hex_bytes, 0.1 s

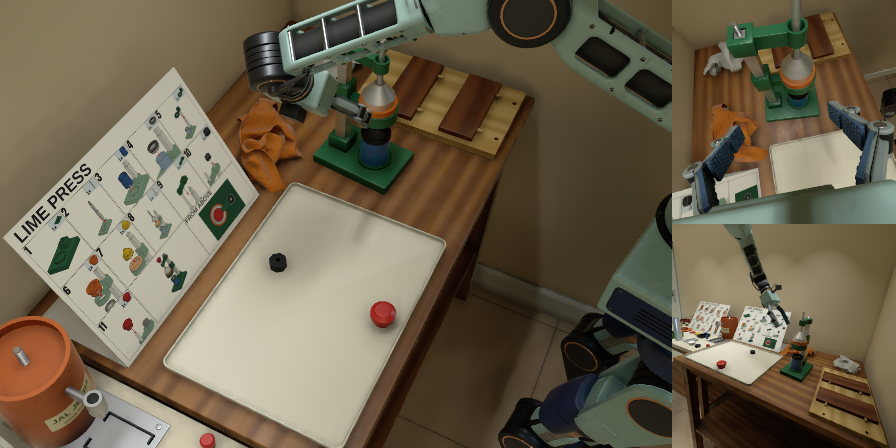R -3 873 944, 29 79 53, 90 -4 -44, 124. Base. Camera 1100, 1 78 62, 100 -1 0

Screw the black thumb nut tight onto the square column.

6DF7DF80E80E7307AF191800800800
